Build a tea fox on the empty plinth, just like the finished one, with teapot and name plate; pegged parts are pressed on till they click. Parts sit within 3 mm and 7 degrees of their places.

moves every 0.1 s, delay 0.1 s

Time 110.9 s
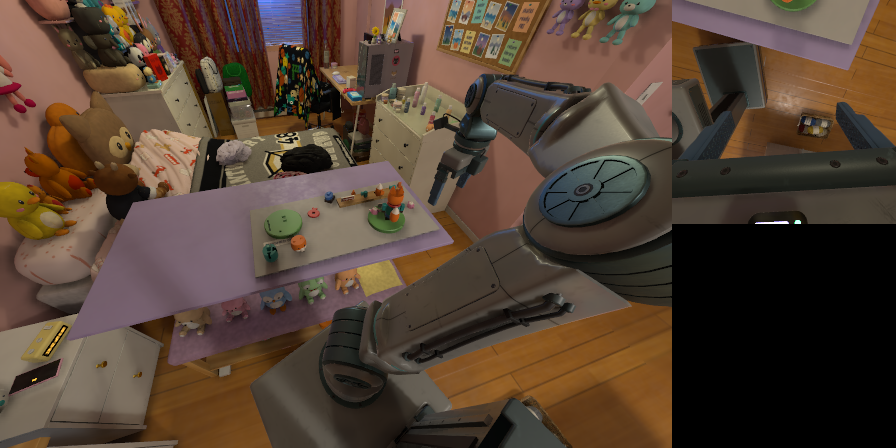C547 R572597365500600500581500559110e555533278

hold
R500499500
R498496501501500499500
R496492504503501499500
R493486507505501498500
R489481510507501497500e481491496
R485477513509502495500e473488496
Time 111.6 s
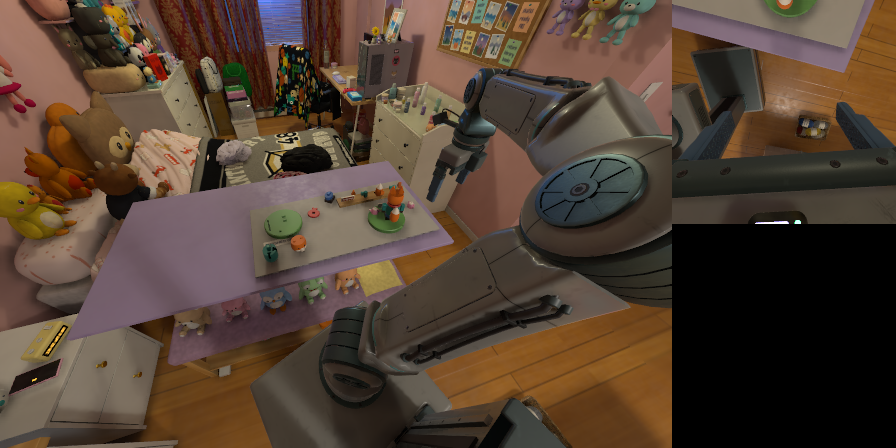C547 R571594366501600503581498558110e553531277

R481474516510502494500e469488497
R477473520510501494500e466488499
R473474524510501494500e463488503
R468478528511501494500e459489506
R464484532510500494500e457491511
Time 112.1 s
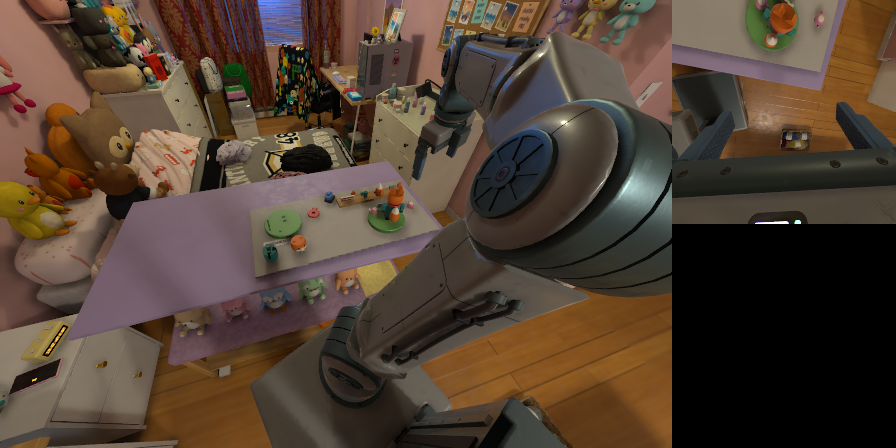C547 R560580376511597521581479554110e536525277

R461491537509500495500e457493518
R459500542508500496500e458496525
R459512545506500497500
R461524546505499498500e464503537
R463535547504499500500e471506541
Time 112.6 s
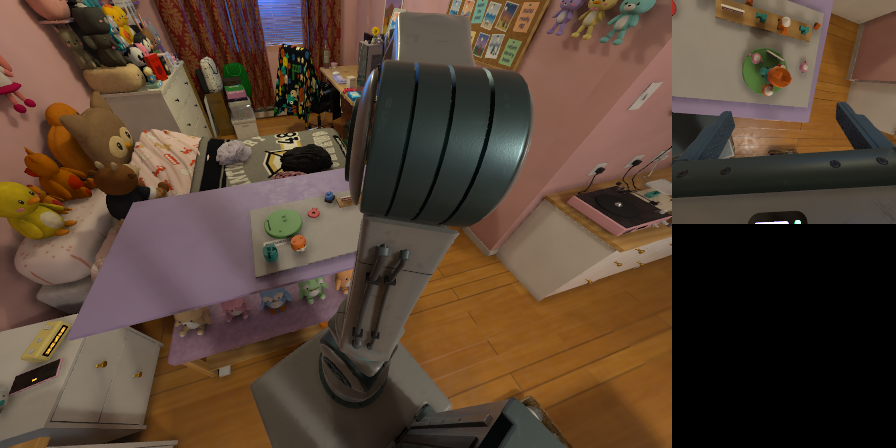C547 R541576393519592535579465549110e513522288

R468546546502500502500e478509545
R471555544501501505500e484513548
R475562541500502507500e491516549
R480565535500502508500e498519548
R484566530500503510500e504520545
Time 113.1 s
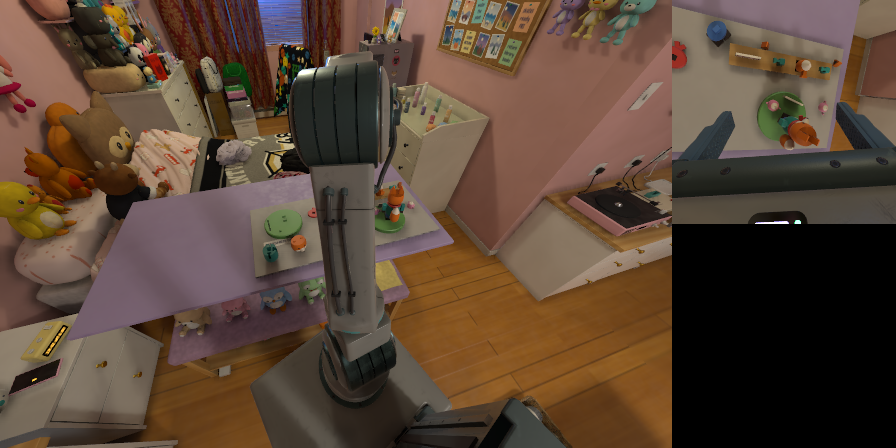C547 R522603419516591538582467547110e502528312

R487565524499505511500e510521543
R490561520499506511500e514521539
R491556516499506511500e517521534
R492550512500506511500e518520529
R494543509500506511500e518518524
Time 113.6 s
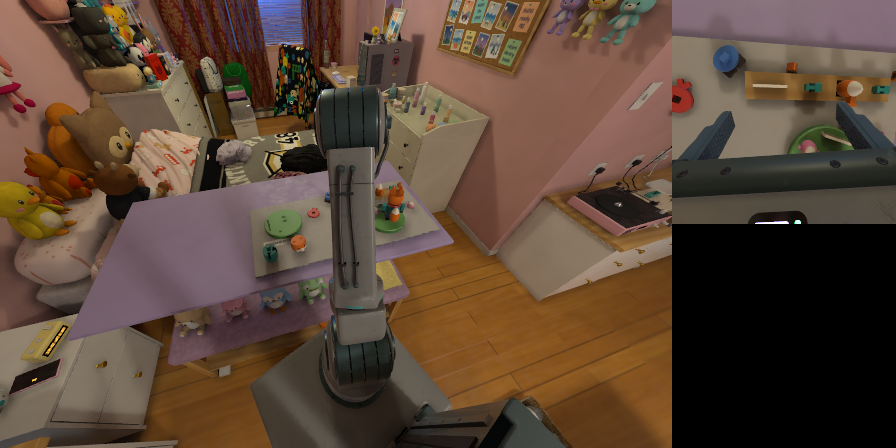C547 R515636432502594535590484540110e506539334

R496535506500505510500e517515519
R497527504500504508500e516513514
R497520503500504506500e513510510
R498513502500503504500e508507507
R499506501e504503503
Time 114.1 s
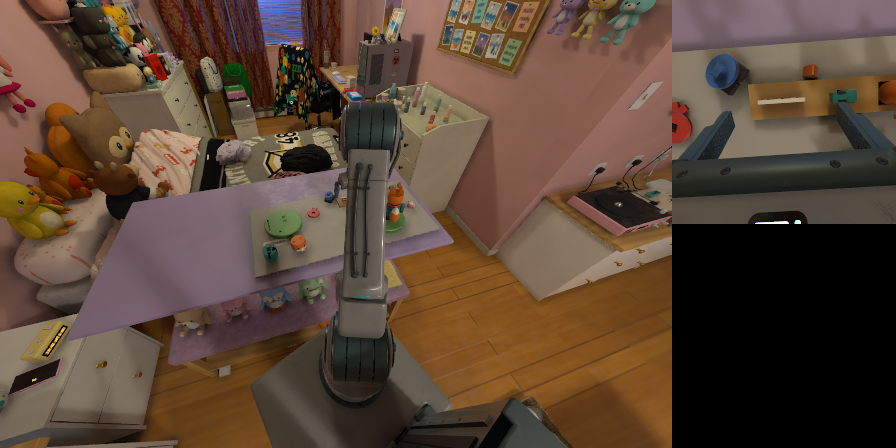C547 R513654435490593534595499531110e515547344

Re502501501
hold
hold
hold
R498509504500500500468
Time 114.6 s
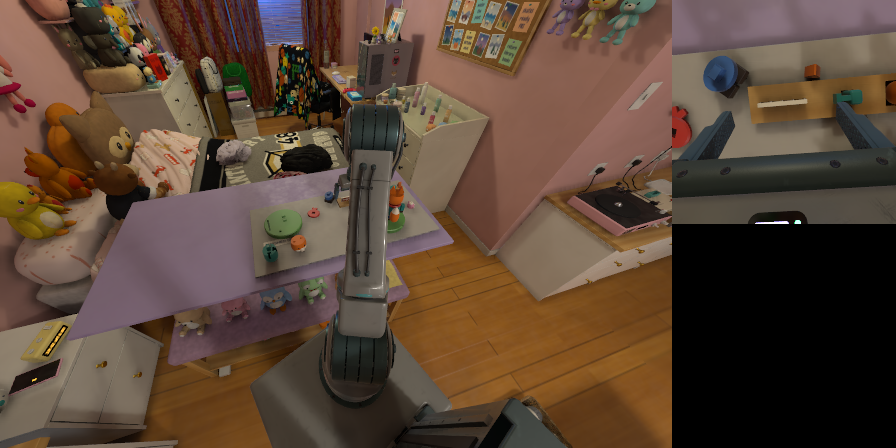C547 R513656435489593534595500530110e516548345

R496518508
R496521508
R497515506
R499507502
hold
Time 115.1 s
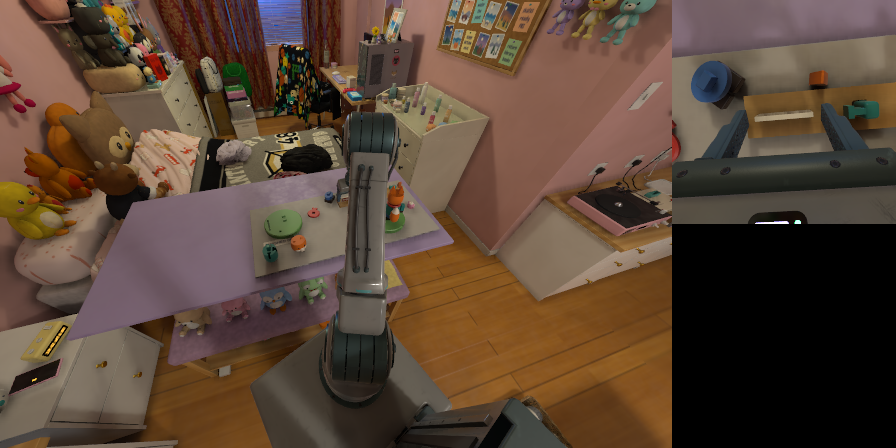C547 R511663438489593534595500530078e516553350

R500500500
R500500500500499500466
hold
hold
hold
hold
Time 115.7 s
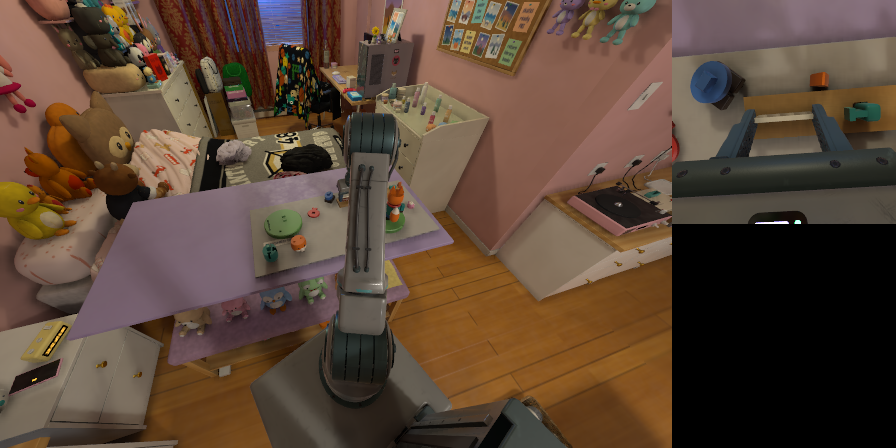C547 R511663439488593534595500531059e516553350

hold
R500489500
R497478498500502500500
R487471493500508500500
R475472488500514499500
R465476484500519499500
R460481481500522500500
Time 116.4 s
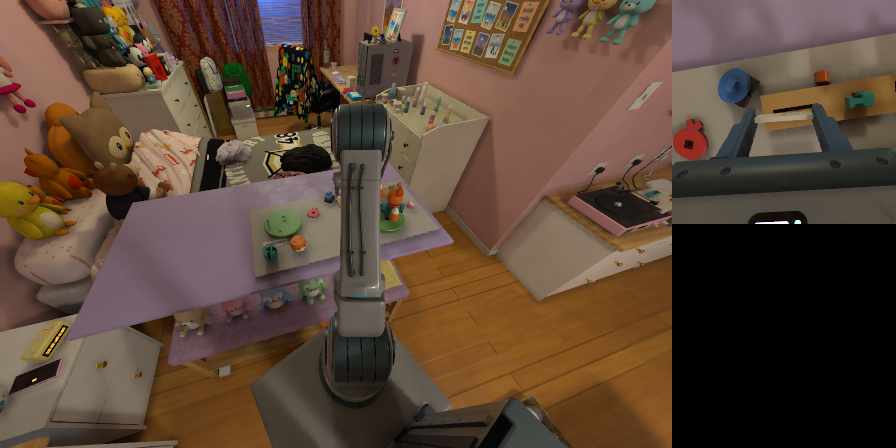C547 R506653436492593535598500521059e508547344

R458486479500524500500
R457490479500525500500
R456492478499526500500
R457494478499526500500
R456496478500526499500
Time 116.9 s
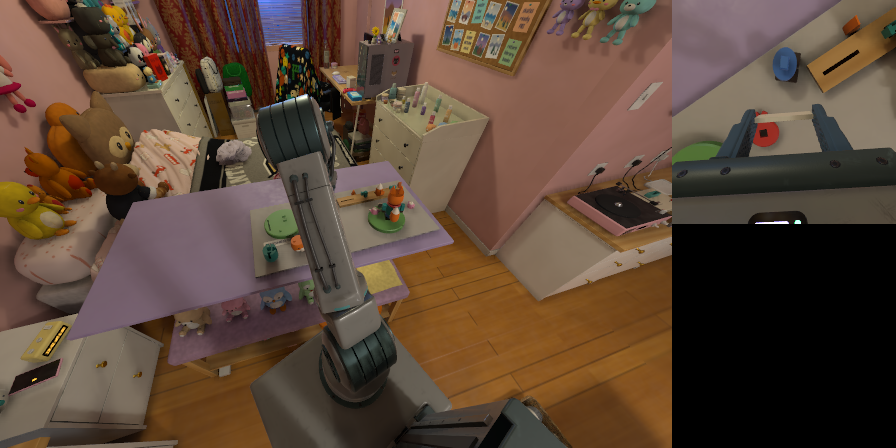C547 R484646425507593535597501478059e482542331

R456497478500525499500
R455498477500525500500
R456500477500526500500
R456502477500526500500
R455504477500525500500
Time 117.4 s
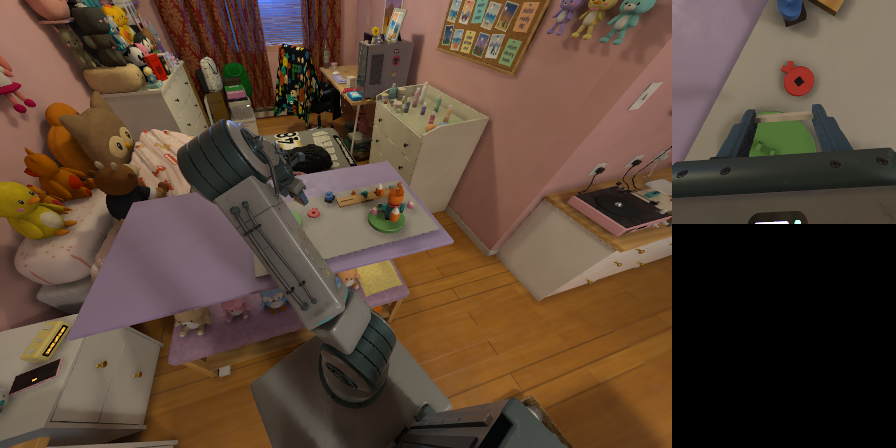C547 R464644414521593529580501440059e459548320

R456507477500525500500
R458510478500525500500
R462513481500522500500
R469516484500517500500
R481517490500511500500
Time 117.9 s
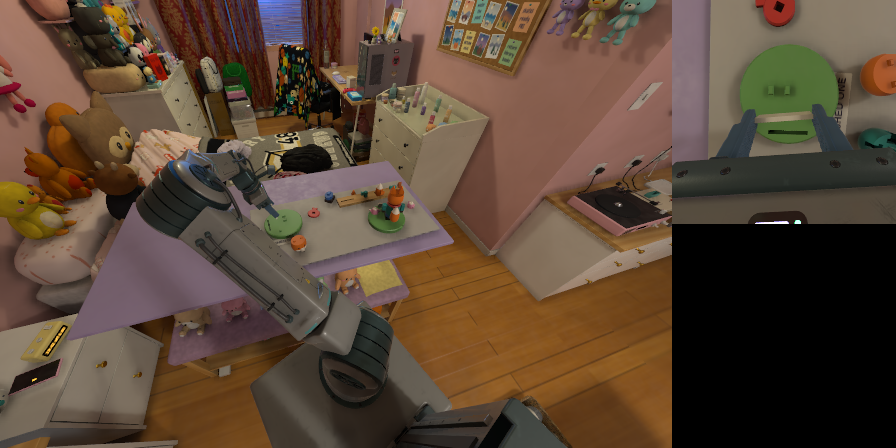C547 R441647402532593517545501411059e443560314

R490515495500506501500
R497509498
hold
hold
hold
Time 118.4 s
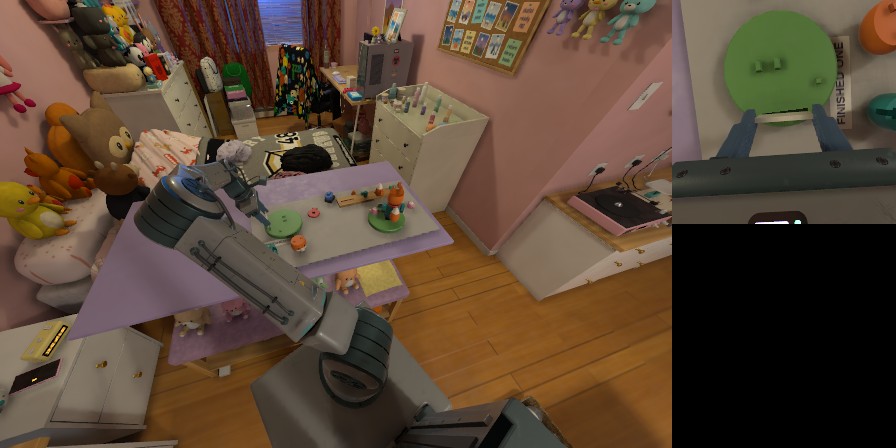C547 R433654398534593512532501405059e439565314

R500506501500498500500
R500512501500495500500
R500510500
R501503500
hold
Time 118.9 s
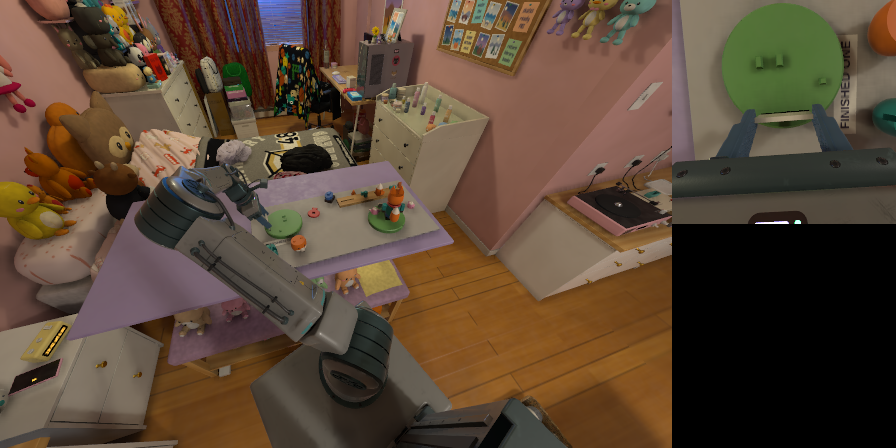C547 R433658398533593513536501407059e438566314

hold
R500501500
R500503500
R500505500
R500505500
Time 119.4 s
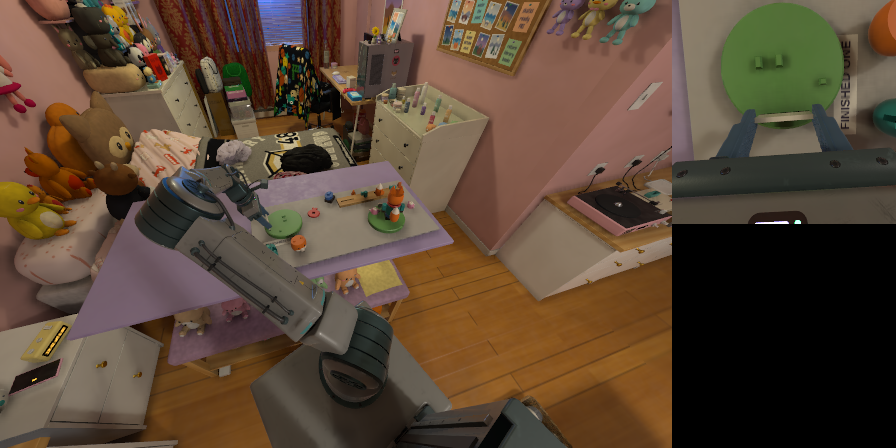C547 R433658398533593513536501407059e438566315

R500505500
R500506500
R500506500
R500504500
R500502500
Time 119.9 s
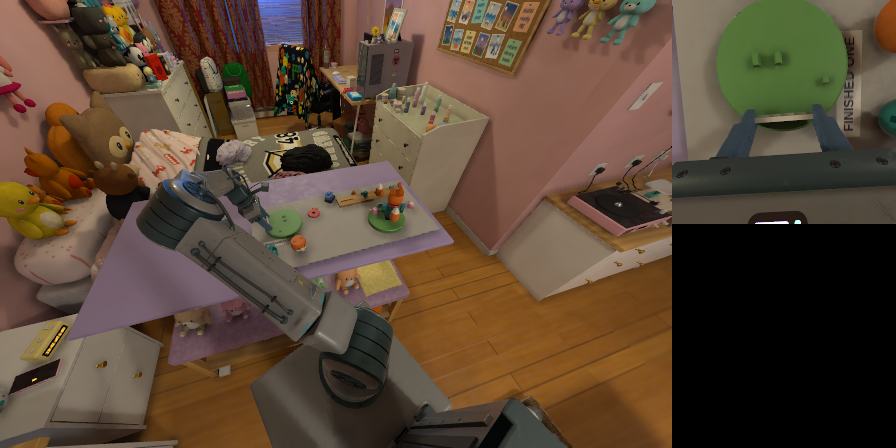C547 R433661398533593513536501407059e437567315

hold
hold
R500500500
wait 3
R500500500500500500510
hold
hold
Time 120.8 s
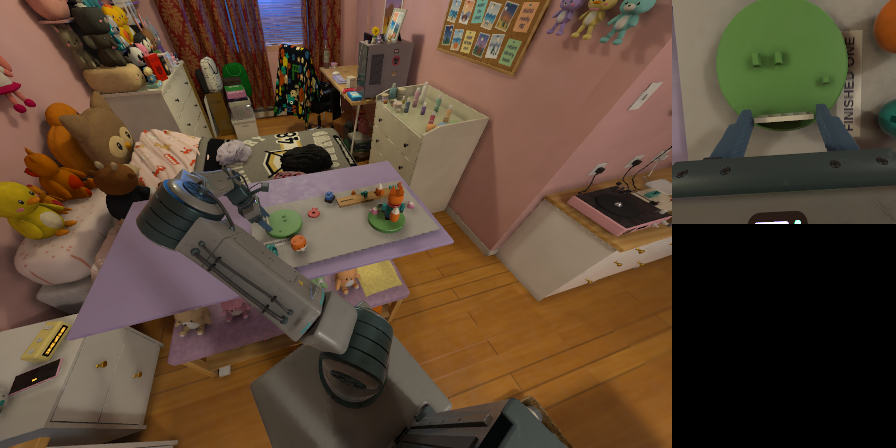C547 R433661398533593513536501407069e437567315

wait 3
R498490500500498502500
R496480501500495504500
R502474506501486511500
R510475512502476517500
R520478518504468517500
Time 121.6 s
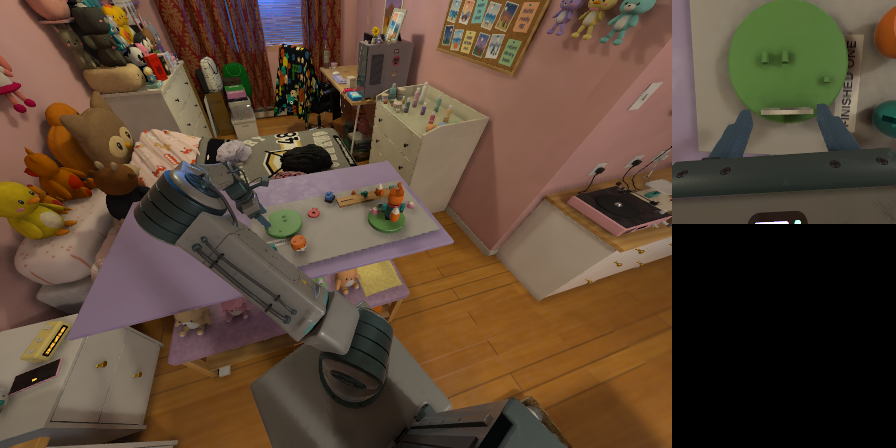C547 R433655399524596516545504411069e443560314

R526483522507464513500
R529488523509463508500
R533490524510463502497
R537493525510463496500
R538496525509464491500
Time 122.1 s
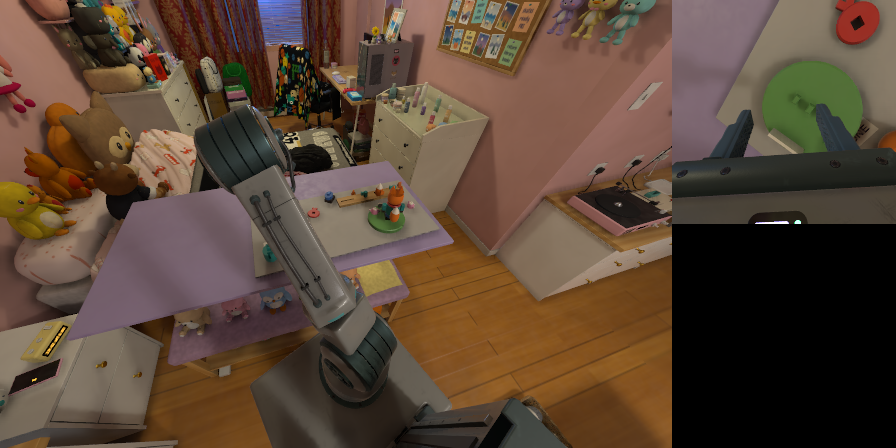C547 R444647409492595531583524449068e471541322

R539498524508465487500
R539499524507466485500
R539501524505466485500
R540504523502465485500
R540505523500465487500
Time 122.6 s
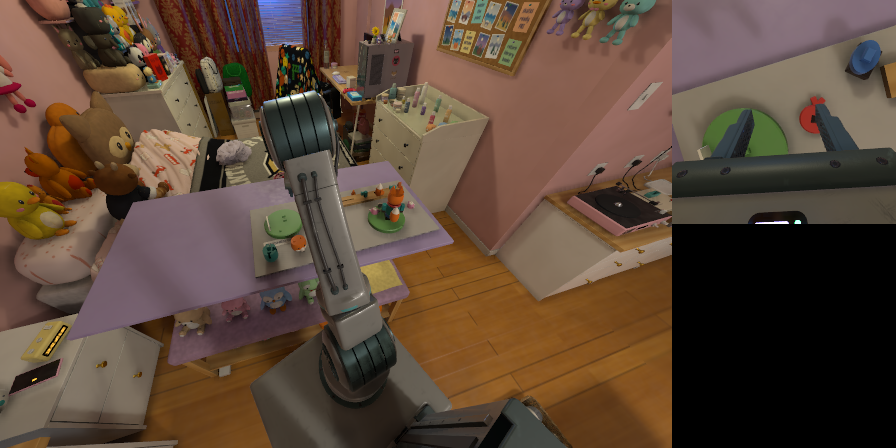C547 R464645422488592538599508513066e488540331

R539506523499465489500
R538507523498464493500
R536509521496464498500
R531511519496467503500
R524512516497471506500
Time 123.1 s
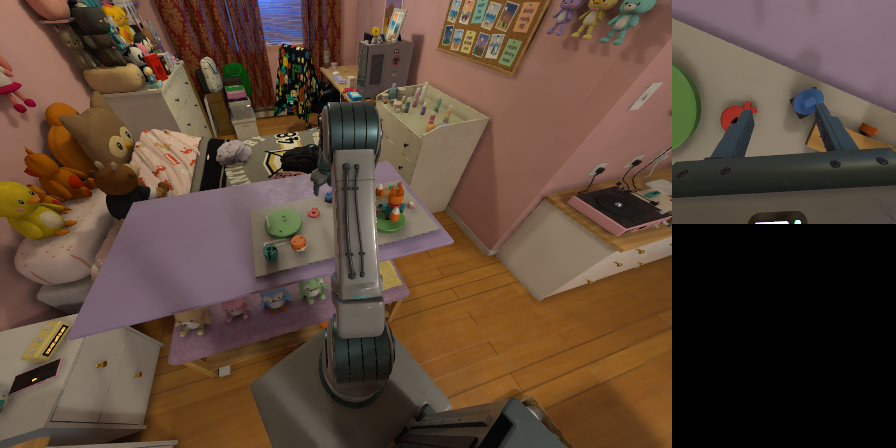C547 R485648434484595528571491570066e508548345

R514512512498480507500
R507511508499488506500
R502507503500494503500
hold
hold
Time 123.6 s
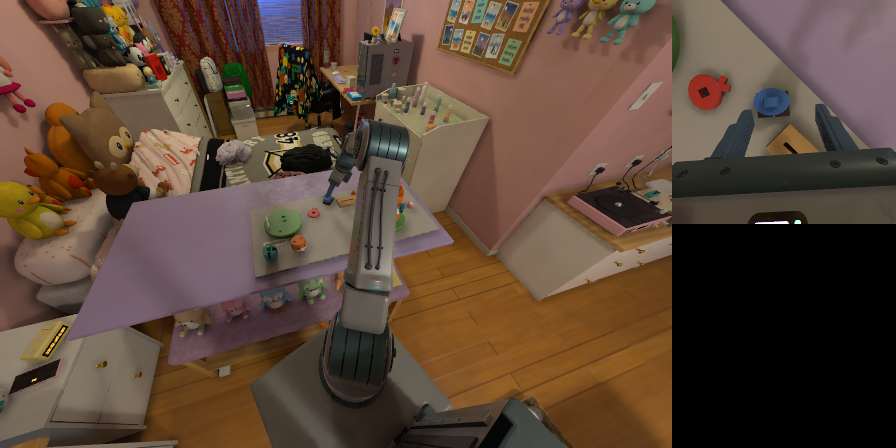C547 R494654441467593514539500592066e523560354

hold
R496500492
R491502484499500500500
R487508481
R486517485
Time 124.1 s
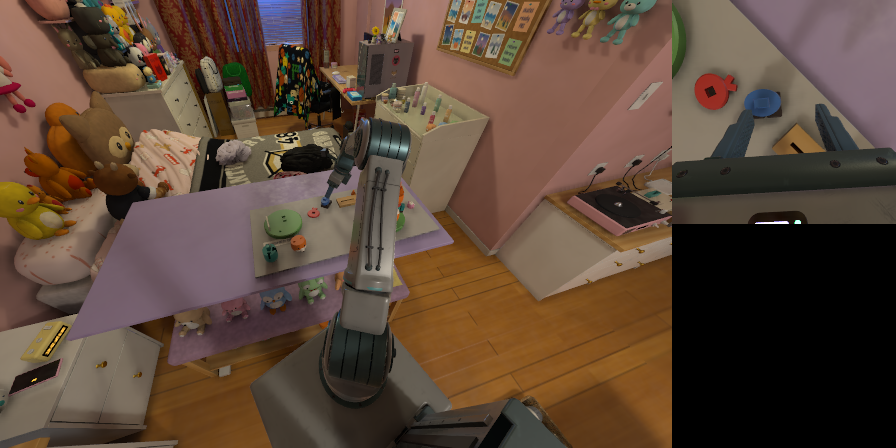C547 R493654439467593514539500592066e522557353

R488522492500499500500
R490522498
R493517501
R496512502
R498506502
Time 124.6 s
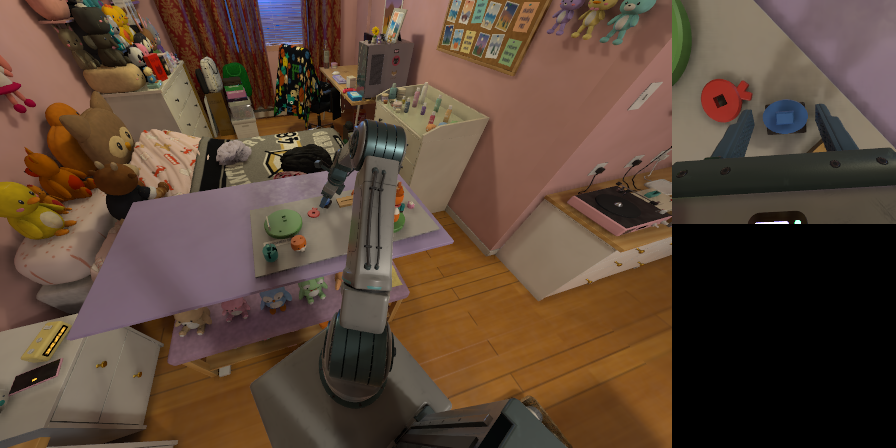C547 R486664434467593513538500593066e521559355

hold
R500500500
R500500499500500500465
hold
hold
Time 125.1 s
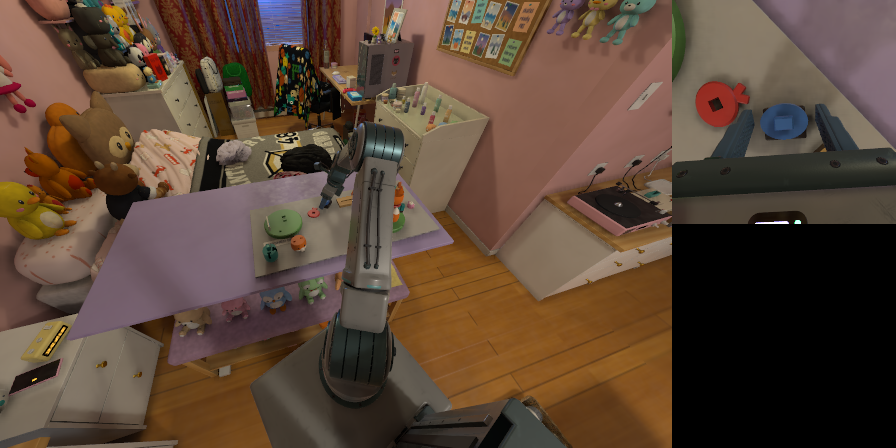C547 R486666434467593513538500593066e521561356

hold
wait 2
R497491499500505500500
R494483497500511500500
R487480493500521500500
R482484490500530499500
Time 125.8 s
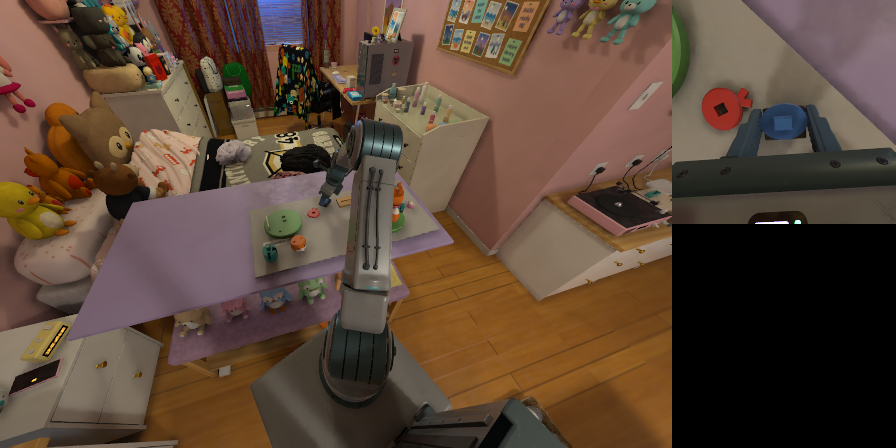C547 R485663434467593516545500590045e518557353

R478486488500536499500
R477488487500539500500
R478490486500540500500
R478492486500540500500
R478493486500541499500
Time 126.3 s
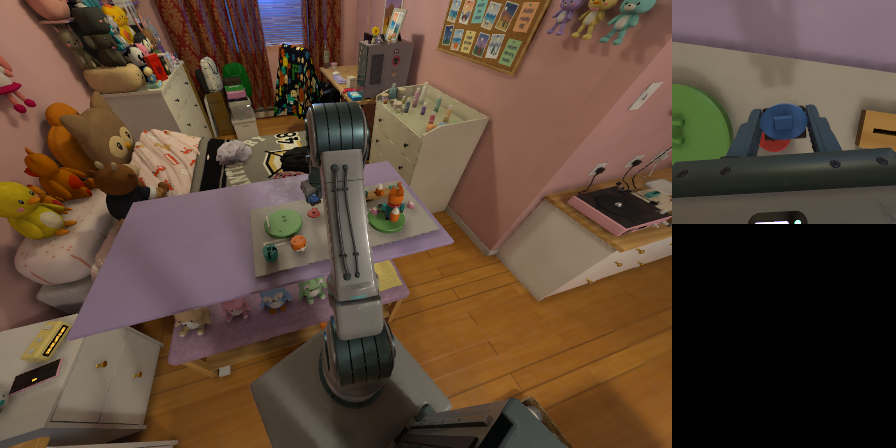C547 R474656427483593532589501545045e497546341

R478494485500541499500
R478496485500541499500
R479497484500540499500e437518473
R478498484500540499500
R477499483500541500500
